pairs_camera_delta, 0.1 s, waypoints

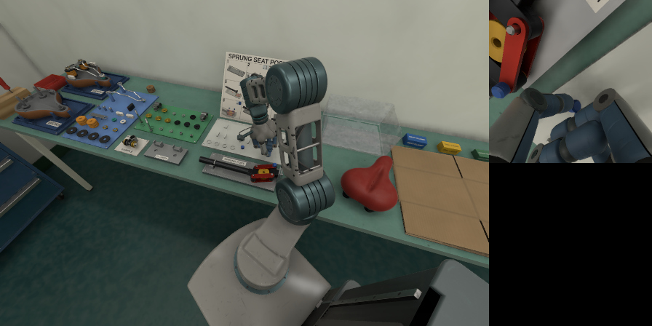R 102 -46 841, 26 70 66, 27 -71 65, 9, tips 0 -8 157, -14 0 122, 0 20 159, 23 0 95. Camera 1462, 0 -61 -79

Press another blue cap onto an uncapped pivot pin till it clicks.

position x=+4 y=-1 z=-2 rotation rx=+2.2 ry=-12.7 rz=+5.7 grip=-9 thumb thumb_x=+0 thumb_y=+8 thumb_z=-4 index index_x=-5 index_y=+0 index_z=-8 middle middle_x=+0 middle_y=-12 middle_z=-6 ring ring_x=+0 ring_y=+0 ring_z=+3
